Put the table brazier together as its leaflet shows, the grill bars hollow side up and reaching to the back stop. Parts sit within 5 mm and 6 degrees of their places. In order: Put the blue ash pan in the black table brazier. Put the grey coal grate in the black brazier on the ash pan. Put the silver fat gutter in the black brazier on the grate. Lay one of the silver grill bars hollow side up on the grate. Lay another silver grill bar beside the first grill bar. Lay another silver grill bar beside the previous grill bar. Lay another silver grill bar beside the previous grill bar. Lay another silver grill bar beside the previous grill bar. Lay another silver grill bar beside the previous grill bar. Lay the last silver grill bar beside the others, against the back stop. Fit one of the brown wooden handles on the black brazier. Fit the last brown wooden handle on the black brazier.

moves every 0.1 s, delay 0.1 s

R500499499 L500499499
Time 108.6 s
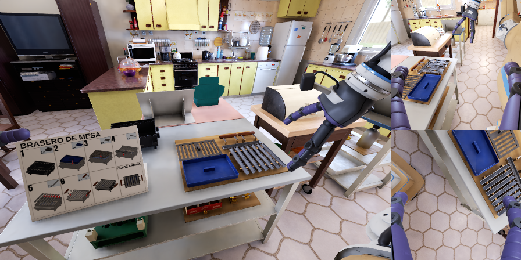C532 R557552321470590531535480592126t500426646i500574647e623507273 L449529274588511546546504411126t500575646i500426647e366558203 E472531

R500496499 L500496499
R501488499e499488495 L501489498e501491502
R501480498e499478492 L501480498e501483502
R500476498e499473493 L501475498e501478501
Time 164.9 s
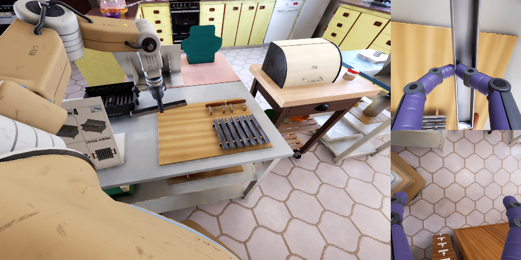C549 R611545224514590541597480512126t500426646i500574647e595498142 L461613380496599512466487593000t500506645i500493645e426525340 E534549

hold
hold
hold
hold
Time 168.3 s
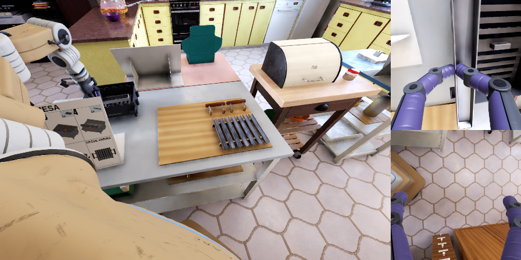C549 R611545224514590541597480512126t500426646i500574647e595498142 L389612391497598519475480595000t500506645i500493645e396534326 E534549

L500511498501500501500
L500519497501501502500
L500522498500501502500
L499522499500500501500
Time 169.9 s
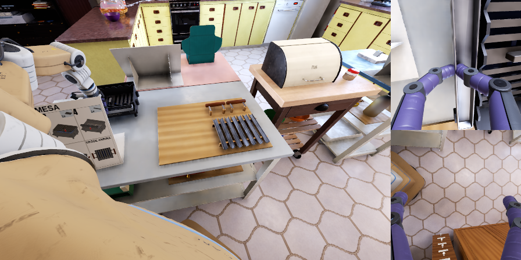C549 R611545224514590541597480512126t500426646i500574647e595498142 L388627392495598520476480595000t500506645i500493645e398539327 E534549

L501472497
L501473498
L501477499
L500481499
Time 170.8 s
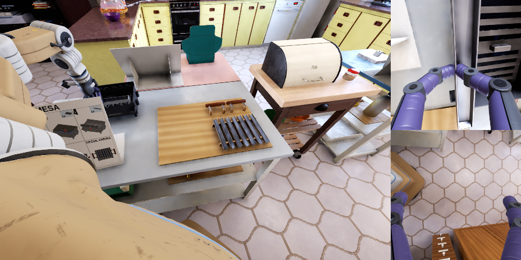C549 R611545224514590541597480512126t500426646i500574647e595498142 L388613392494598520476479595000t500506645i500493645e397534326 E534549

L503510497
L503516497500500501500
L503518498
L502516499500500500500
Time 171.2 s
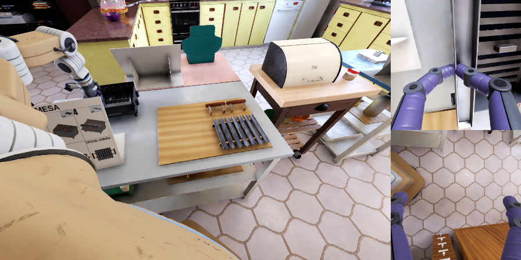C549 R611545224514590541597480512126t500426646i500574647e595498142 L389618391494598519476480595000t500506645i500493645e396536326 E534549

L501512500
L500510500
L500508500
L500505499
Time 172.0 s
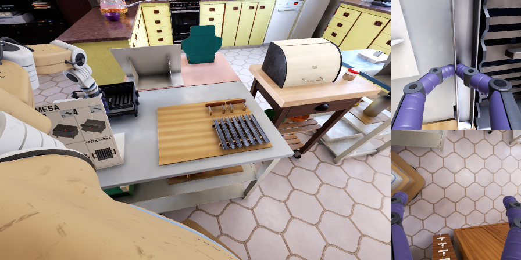C549 R611545224514590541597480512126t500426646i500574647e595498142 L389626392494598519476480595000t500506645i500493645e398538327 E534549

L499499501
L499501501
L500502499
L500503498
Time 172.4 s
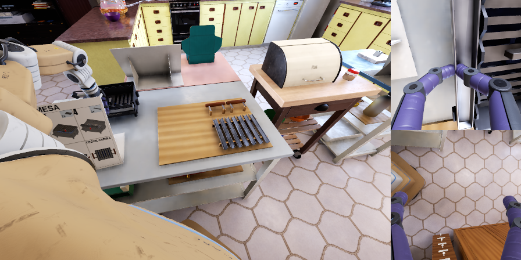C549 R611545224514590541597480512126t500426646i500574647e595498142 L389627393494598519476480595000t500506645i500493645e399539328 E534549

L500503498
L500503498
L500502498
hold
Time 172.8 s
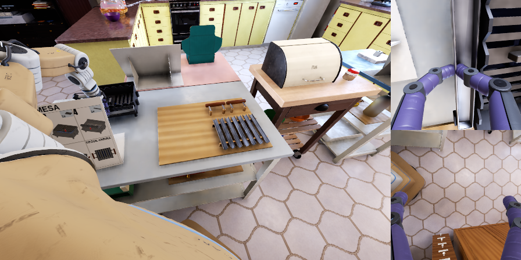C549 R611545224514590541597480512126t500426646i500574647e595498142 L389630392494598519476480595000t500506645i500493645e400540328 E534549

hold
hold
L500499499t500487493i500520490
L501498499t500501500i500501500
L501491499i500499500
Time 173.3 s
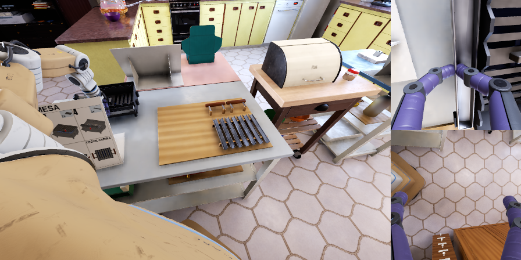C549 R611545224514590541597480512126t500426646i500574647e595498142 L389630392494598519476480595000t500507645i500493646e400540329 E534549

L501481498
L500471498
L500465499t500500499
L502462500t500502501i500499501
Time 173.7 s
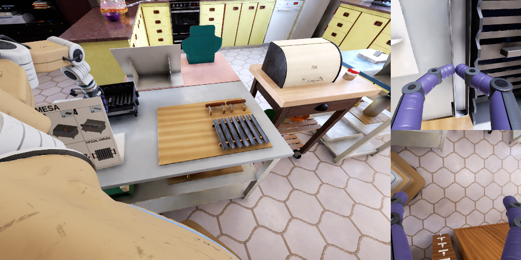C549 R611545224514590541597480512126t500426646i500574647e595498142 L389622392494598520476479595000t500507645i500492646e398538327 E534549

L507464500499502501500t500503501i500498501
L523473504500508501500t500503501
L540485508502514502500
L552495509503517502500
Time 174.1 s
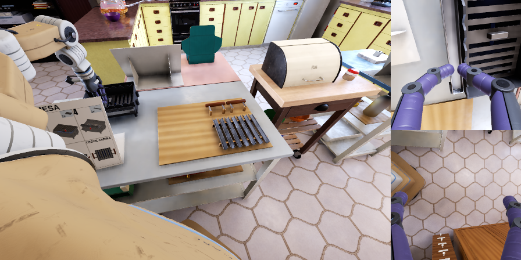C549 R611545224514590541597479512126t500426646i500574647e595498142 L397610395495598521486478597004t500511646i500490646e399533328 E534549

L557501508503519502500i500499500
L558505506503519502500
L559506504504520503500
L559507501504520503500
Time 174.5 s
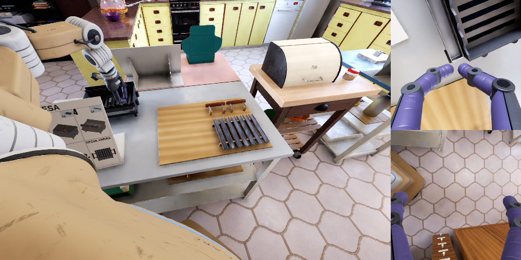C549 R611545224514590541597480512126t500426646i500574647e594498142 L418611398497596526510474596005t500511646i500489646e402532330 E534549

L557507499504519502500
L558507497504519503500
L557508495504518503500
L557509493504518503500e528498513
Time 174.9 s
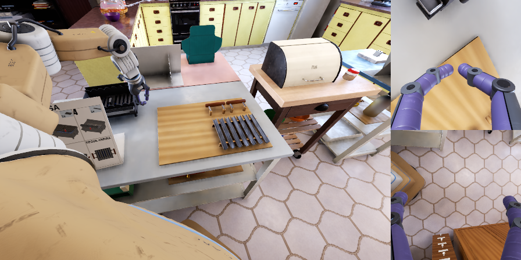C549 R611545224514590541597480512126t500426646i500574647e594498142 L442615398500595532537471588005t500511646i500489646e409533335 E534549

L557509491504518504500
L557509489504518504500
L556510487504517504500
L555510486505517504500
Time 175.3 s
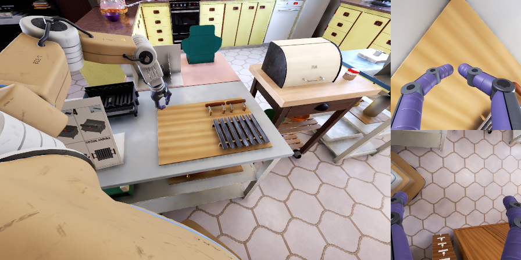C549 R611545224514590541597480512126t500426646i500574647e594498142 L466619395503593537560469574005t500511646i500489646e422532340 E534549

L555511484505517504500
L554512482505516504500
L554512481505515505500
L552511480505515505500
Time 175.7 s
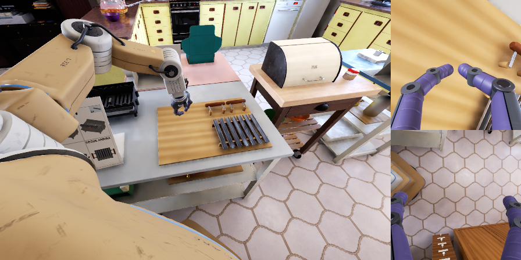C549 R611545224514590541597480512126t500426646i500574647e594498141 L489625388506591542577469555005t500511646i500489646e438535343 E534549

L553512478504515505500e550506498
L551512477504515505500
L550513477505514505500
L546512478505513505500
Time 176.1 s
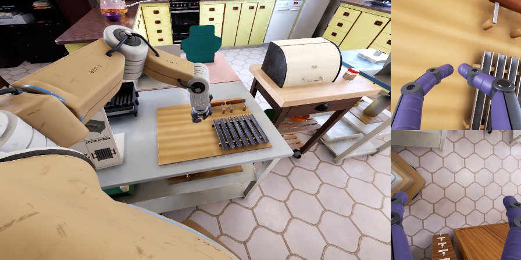C549 R611545224514590541597480512126t500426646i500574647e594498141 L511630380508588546590473535005t500511646i500489646e458538342 E534549

L540510479504512504500
L530507483503509503500
L520505488502506502500
L509502494
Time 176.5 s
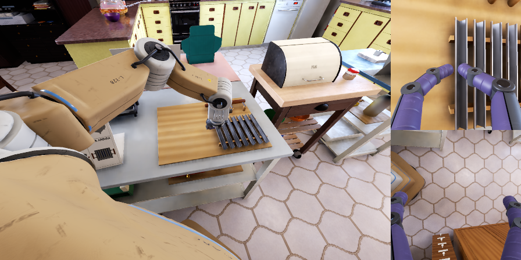C549 R610545224514590541597480512126t500426646i500574647e593498142 L527635372510586549595478520005t500511646i500489646e476543336 E534549

L502500498
hold
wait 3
L498499500
L497499501
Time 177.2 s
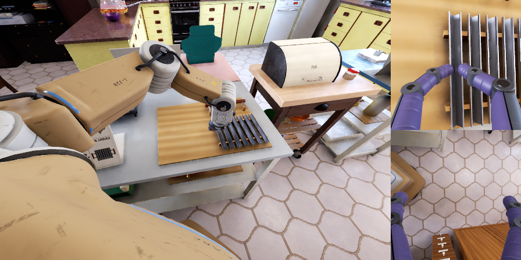C549 R610545224514590541597480512126t500426646i500574647e593498142 L528635371510586549596478519005t500511646i500489646e477543335 E534549

hold
hold
L498499500
hold
L498501499
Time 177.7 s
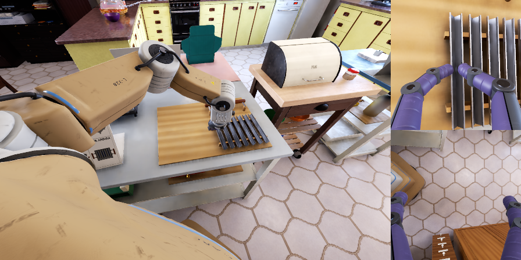C549 R610545224514590541597480512126t500426646i500574647e593498142 L528635372510586549596478519005t500511646i500489646e476543336 E534549

L499506498
L499511497501501500500
L498515497
L498516497
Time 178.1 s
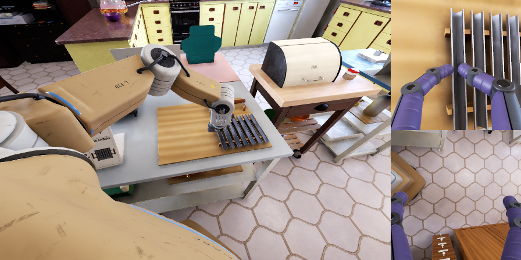C549 R610545224514590541597480512126t500426646i500574647e593498142 L528639371510586550596478518005t500511646i500489646e477545335 E534549

L499513499
L499509499
hold
hold
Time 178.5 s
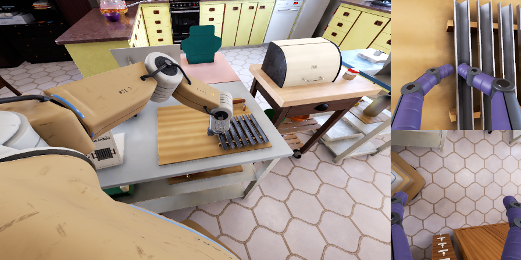C549 R610545224514590541597480512126t500426646i500574647e594498142 L528644371510586550596478518004t500510645i500489646e478549334 E534549

Lt500503501i500504500
Lt500502501
L499500499i500505500
Li500502500
Lt500493497i500513493
Lt500482491i500527483
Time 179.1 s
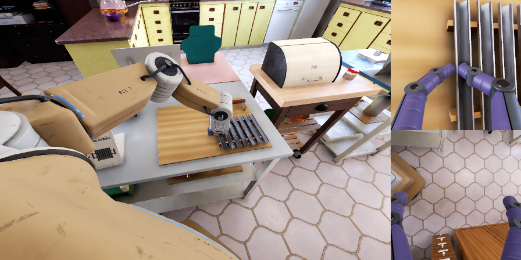C549 R611545224514590541597480512126t500426646i500574647e594498142 L528644371511586550596478518001t500510645i500493647e478549334 E534549

L499500500t500478488i500532479
Lt500482491i500526484
Lt500481489i500529481
Lt500478487i500532478
Lt500477486i500534476
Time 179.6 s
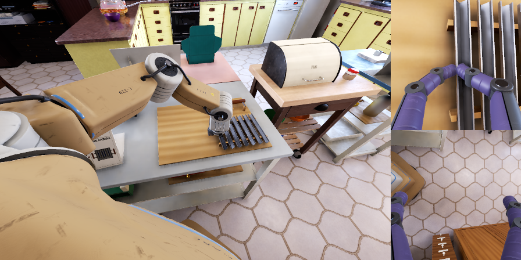C549 R611545224514590541597480512126t500426646i500574647e594498142 L528644371511586550596478518000t500508644i500495645e478549334 E534549

L499498499
L499492499
L498483500t500479487i500532479
L492472503t500484491i500524486
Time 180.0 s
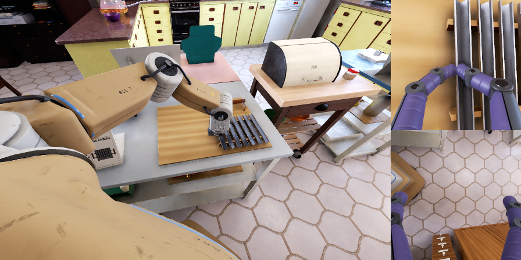C549 R611545224514590541597480512126t500426646i500574647e594498142 L528643370511586550596478518000t500508644i500495645e477549334 E534549

L485466506t500490495i500516492
L471468512t500488494i500518490
L459475517500499500500t500485492i500522487
L449481521t500482490i500526484e455480514
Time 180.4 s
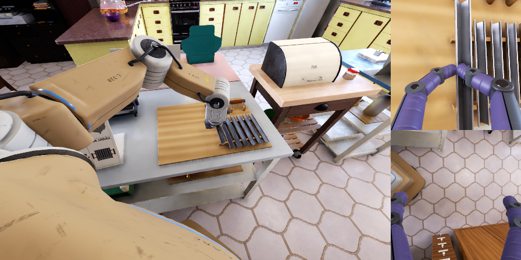C549 R610545224514590541597480512126t500426646i500574647e593498142 L522632373511586550596477518000t500508644i500495645e470540339 E534549

L448484522501499500500t500480488i500529481
L446485522t500478486i500532477
L446486522t500477485i500534476
L447487522500499500500t500477486e446501501
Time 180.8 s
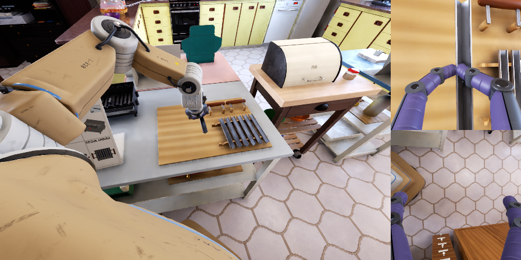C549 R611545224514590541597480512126t500426646i500574647e594498141 L499624383510585551596477519000t500507644i500495645e444532343 E534549

L447488523e448502497
L447489522501499501500
L446488523
L447489522501499500500e455505487
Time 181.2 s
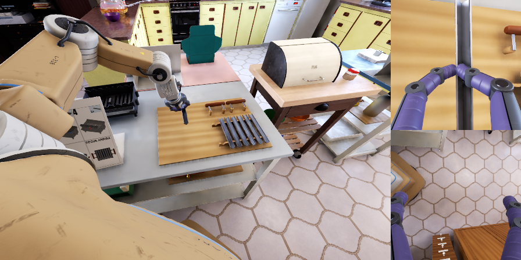C549 R611545224514590541597480512126t500426646i500574647e594498141 L477620392509585552596478520000t500507644i500495645e423532340 E534549

L447490521
L447491521501499500500
L447491522
L447491522501499501500
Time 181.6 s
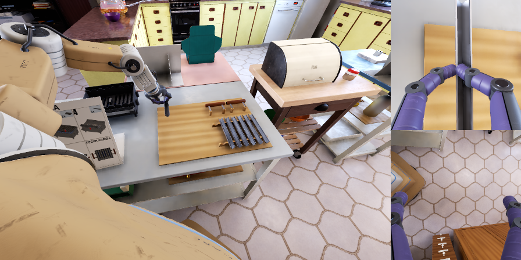C549 R611545224514590541597480512126t500426646i500574647e594498141 L458617401509585552595477520000t500507644i500495645e411534336 E534549

L447491522
L448491521501499500500
L448491521502499500500
L447491522
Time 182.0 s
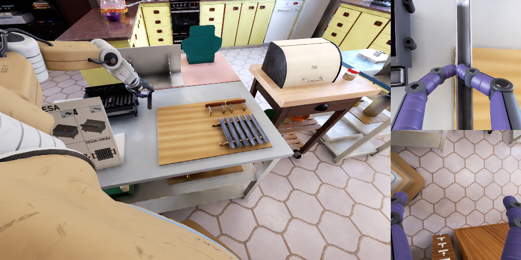C549 R611545224514590541597480512126t500426646i500574647e594498141 L436615410508585553595478521000t500507644i500495645e402536330 E534549

L447493521501499500500
L451494520
L456497517501499501500
L467498514
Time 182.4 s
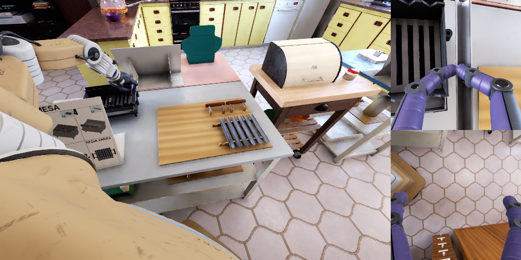C549 R611545224514590541597480512126t500426646i500574647e595498142 L415613419508584554595477522000t500507644i500495645e401537329 E534549

L476500509501499501500
L489499504
L496498500
hold
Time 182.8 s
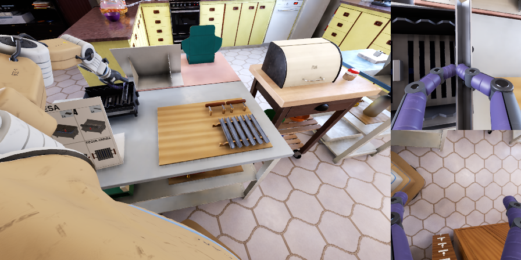C549 R611545224514590541597480512126t500426646i500574647e595498141 L405613424507584554595477522000t500507644i500495645e405538332 E534549

L500498498
hold
L502501497500499502500
L503505495499498504500
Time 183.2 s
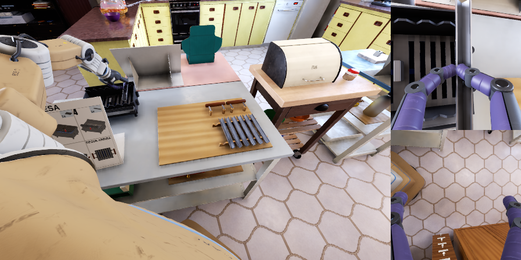C549 R611545224514590541597480512126t500426646i500574647e595498141 L404613424507584555595478522000t500507644i500495645e405538332 E534549

L504512496499497505500
L503518499499497504500
L501518501499499503500i500533477
L500514502t500481489i500527483
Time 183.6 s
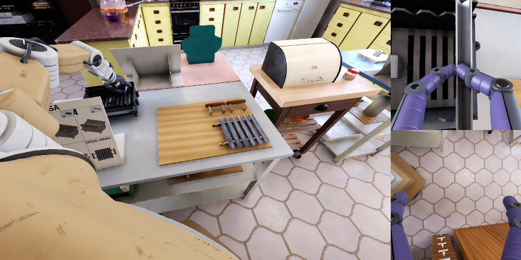C549 R611545224514590541597480512126t500426646i500574647e594498141 L405621424499585553595484526000t500507644i500495645e408541334 E534549

L500507501500500500500t500492497i500511495
Lt500501500i500499500
L500499499
hold
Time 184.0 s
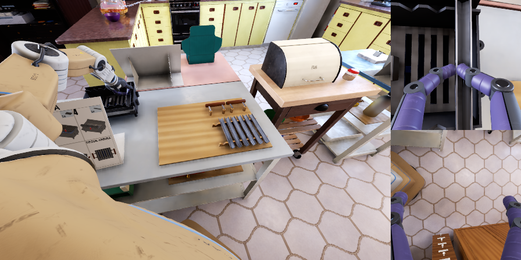C549 R611545224514590541597480512126t500426646i500574647e594498142 L405623425499585553595484526000t500509644i500493646e410543335 E534549

hold
hold
L498499498t500503500i500498499
L497497498t500504500
L498490498t500504500
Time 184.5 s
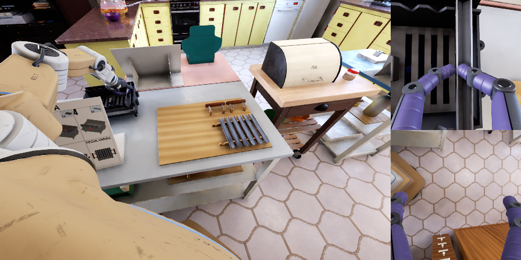C549 R611545224514590541597480512126t500426646i500574647e594498142 L404623424499585553595484526003t500511644i500492645e409543335 E534549

L500482498
L504472497i500497501
L510467495t500500502i500498502
L525473489
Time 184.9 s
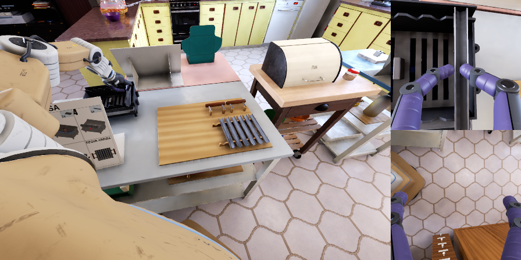C549 R611545224514590541597479512126t500426646i500574647e595498141 L405615424499585553595484526007t500514644i500490645e407539334 E534549

L540484483499501499500t500498501
L549495480t500496498i500508497
L553501478499501499500t500499500i500501500
L555505477t500496498i500507497
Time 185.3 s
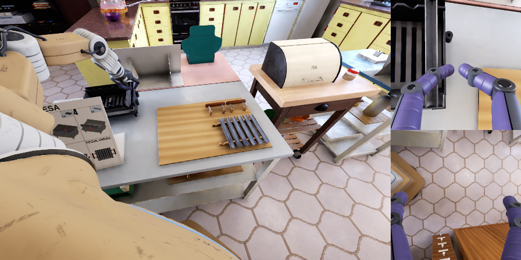C549 R611545224514590541597480512126t500426646i500574647e594498142 L422610418500585553595484525002t500511645i500492645e403535331 E534549

L554506477500501499500t500492497i500511495
L553506478499502499500t500501501i500497501
L554506478499502498500e521496512
L553507478
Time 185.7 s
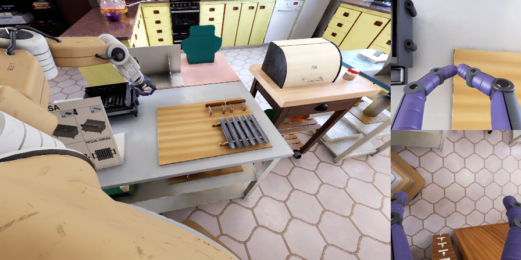C549 R611545224514590541597480512126t500426646i500574647e594498142 L444613409502585552596483524000t500510645i500493645e407535333 E534549

L552507479i500497501
L554508478499501499500
L552508479499502499500
L552509478
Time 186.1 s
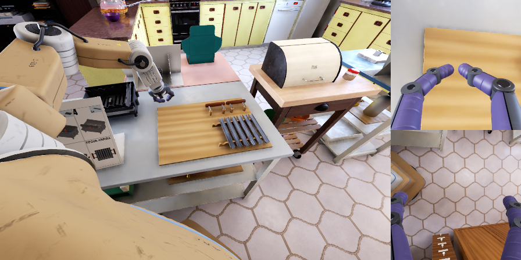C549 R611545224514590541597480512126t500426646i500574647e594498142 L466617400504586552596482523005t500511646i500490646e418534339 E534549

L551510478500501499500
L553510478500501498500e544504508
L551511479499501498500e545505504
L552511479e548508503
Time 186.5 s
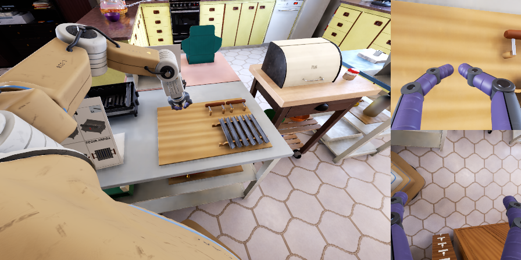C549 R611545224514590541597480512126t500426646i500574647e594498142 L490622391506586551596480521005t500511646i500489646e439536343 E534549

L552512478499501499500e549511499
L551512479500502499500e547511496
L551513479e549512492
L549513479500501499500
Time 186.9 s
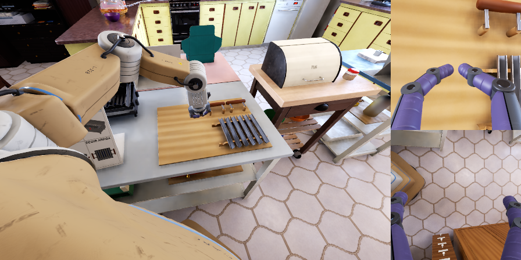C549 R611545224514590541597480512126t500426646i500574647e594498141 L509628383508586550596480520005t500511646i500489646e454540343 E534549

L550514479
L546514480500501498500
L540512483
L530508487500501499500
